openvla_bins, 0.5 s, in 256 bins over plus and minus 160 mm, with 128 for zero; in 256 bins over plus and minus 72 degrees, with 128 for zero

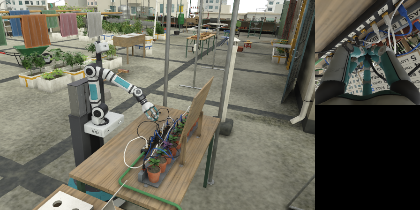R -16 111 1850, 57 82 -5, 67 -50 -54, 12, tips 0 -14 142, 12 -3 145, 10 8 142, -10 11 142, -12 -3 145. Base. Camera 983, 3 -92 -40

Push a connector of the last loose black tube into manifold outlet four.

156 168 126 132 132 128 41 128 128 128 128 127 127 127 128 128 128 128 128 128 127 128 128 128 128
